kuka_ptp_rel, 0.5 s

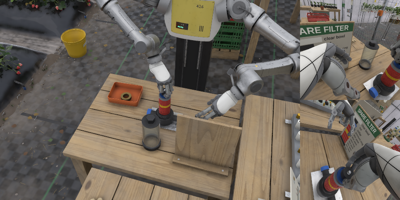R joints 115 51 -115 110 -98 26 -133, 551 -27 215, 0 0 -100, 72 70 0, 32, tips 15 26 134, 26 74 135, 7 74 135, -11 43 71. L joints 43 69 -45 122 75 -41 58, 603 170 202, -16 -62 -77, -97 25 0, 85, tips 10 0 134, 25 -101 136, 7 -101 135, -11 -44 71. Torso joints 718. Base. Camera 1483 216 1186, -65 -22 -73, -30 95 -2

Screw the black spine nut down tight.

R: PTP_REL {A1 2.09, A2 -4.91, A3 4.11, A4 4.06, A5 -14.25, A6 19.31, A7 39.88}
R: GRIP(5.6)
R: SET_thumb({thumb_x 1.7, thumb_y 22.6, thumb_z -6.8})
R: SET_index({index_x -1.3, index_y -11.4, index_z -2.8})
R: SET_middle({middle_x -0.5, middle_y -11.6, middle_z -4.3})
R: SET_ring({ring_x 0.0, ring_y -0.1, ring_z -1.7})
L: PTP_REL {A1 0.02, A2 0.05, A3 0.03, A4 0.01, A5 0.09, A6 0.00, A7 -0.03}
L: GRIP(85.0)
